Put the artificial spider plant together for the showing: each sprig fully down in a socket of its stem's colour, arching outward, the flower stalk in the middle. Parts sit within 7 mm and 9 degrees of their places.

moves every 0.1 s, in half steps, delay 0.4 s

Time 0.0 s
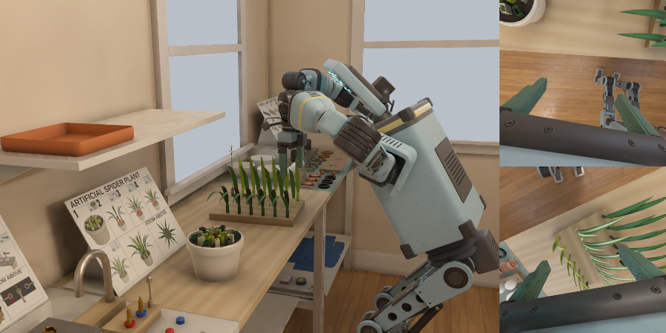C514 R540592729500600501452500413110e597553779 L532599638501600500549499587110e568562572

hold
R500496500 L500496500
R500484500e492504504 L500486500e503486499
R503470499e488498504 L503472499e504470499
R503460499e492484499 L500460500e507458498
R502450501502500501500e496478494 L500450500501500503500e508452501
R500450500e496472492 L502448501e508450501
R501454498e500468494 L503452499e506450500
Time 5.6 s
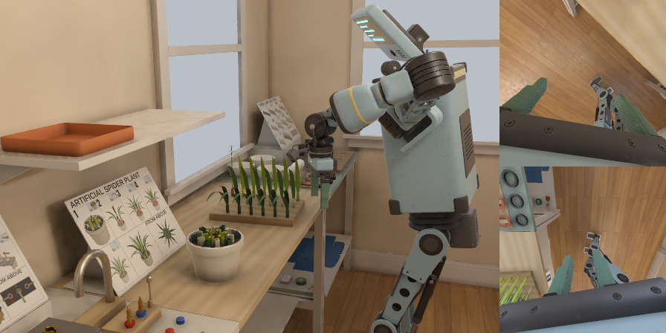C514 R654587811498600495598501482031e721566811 L548610594499600500488500599110e607521558

R547516517501546498500e537468450 L506510494498496499500
R528512510501528498500e522476468 L505506498
R515506505500514500500e511488483 L503504499
R506502502502506501500
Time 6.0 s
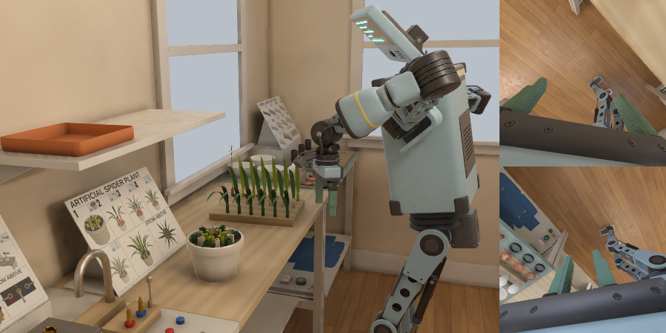C514 R672593819497600496569500427031e739565794 L551615591499600500483500599110e610521559

hold
hold
hold
B500501501
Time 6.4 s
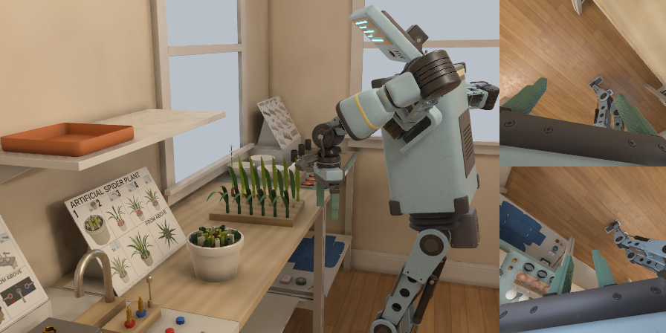C514 R678595821496600497553500415031e745560786 L552616590500600499481501598110e610521559

B501503503
B503507507
B505511511
B506514514
B507517517
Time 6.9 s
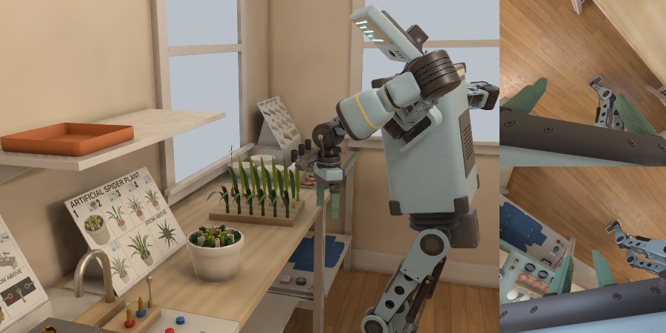C514 R678595821496600498553500415031e745560785 L552616590500600499481501598110e610521559

B508521521
B509524524
B510527526
B511529529
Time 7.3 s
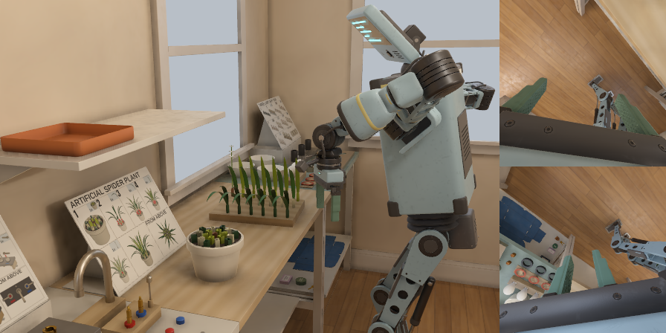C514 R670595819497600498556500417031e738560786 L551616584500600499478501598110e610521555

B512531531
B513533533
B513535535
B513536536
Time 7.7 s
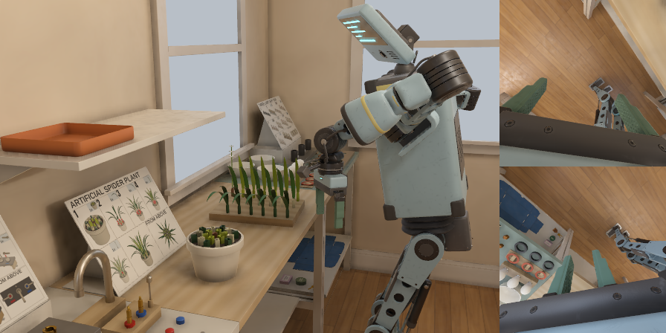C514 R652595813497600498561500421031e722560785 L551616570500600499471501596110e611521545

B514538537
B515539538
B515539539
B514538538
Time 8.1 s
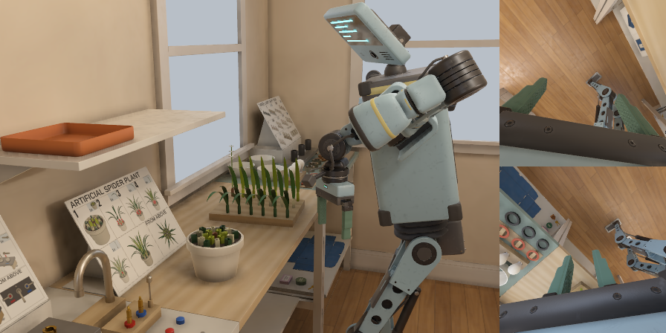C514 R627595803497600497569500428031e700560782 L551616551500600499462501592110e614521532

B514537537
B514537537
B513536536
B513535535
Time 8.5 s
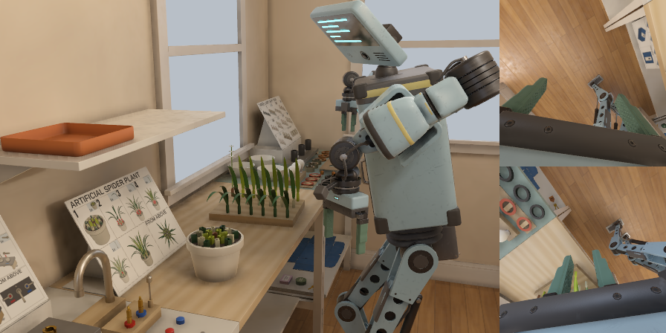C514 R600595787497600497577500436031e675560775 L554616529500600499451500587110e618521518

B512533533
B512531531
B511528528
B510526525
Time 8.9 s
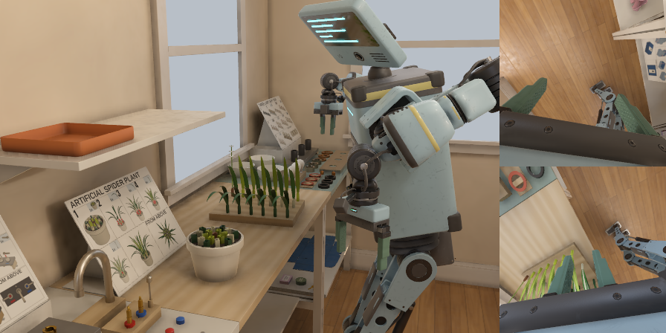C514 R575595770498600497584500446031e651560767 L559616508500600499442500581110e625521504

B509523523
B508520520
B506517517
B505513513
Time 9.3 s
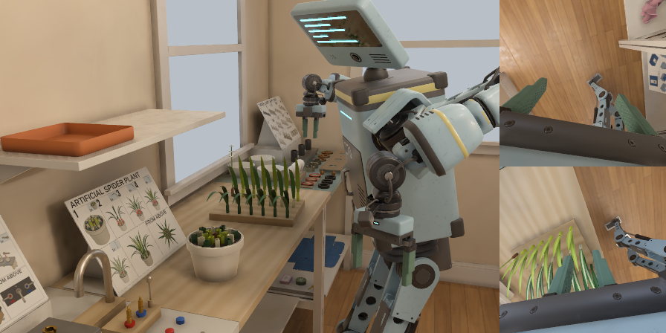C514 R556595753498600497589500454031e632560757 L566616490500600500434500575110e631521493

B504509510
B503506506
hold
hold
